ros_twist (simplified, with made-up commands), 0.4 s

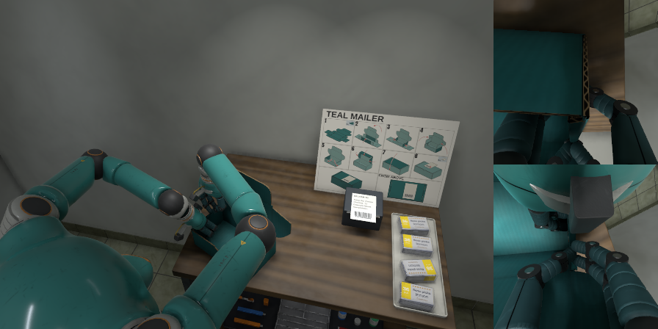R 502 124 889, 1 12 -99, -2 99 12, 0, tips 0 -7 144, 12 2 145, -12 2 145. L 467 120 823, 45 -2 -89, 0 100 -2, 3, tips 0 12 145, 12 -8 144, -12 -8 146. Base. Camera -24 -545 1791, 55 52 -65, 66 -75 -6

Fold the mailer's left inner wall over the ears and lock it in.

right_twist: {linear: {x: -0.001, y: 0.000, z: 0.036}, angular: {x: 0.00, y: 0.00, z: 0.00}}
right_gripper: {position: 0.000}
right_thumb: {thumb_x: 0.000, thumb_y: 0.009, thumb_z: -0.004}
right_index: {index_x: 0.000, index_y: -0.005, index_z: -0.003}
right_middle: {middle_x: 0.000, middle_y: -0.007, middle_z: -0.003}
left_twist: {linear: {x: 0.005, y: 0.000, z: 0.018}, angular: {x: 0.00, y: 0.00, z: 0.00}}
left_gripper: {position: 0.000}
left_thumb: {thumb_x: 0.000, thumb_y: 0.000, thumb_z: 0.000}
left_index: {index_x: 0.000, index_y: 0.000, index_z: 0.000}
left_middle: {middle_x: 0.000, middle_y: 0.000, middle_z: 0.000}
cmd_vel: {linear: {x: 0.000, y: 0.000}, angular: {z: 0.000}}
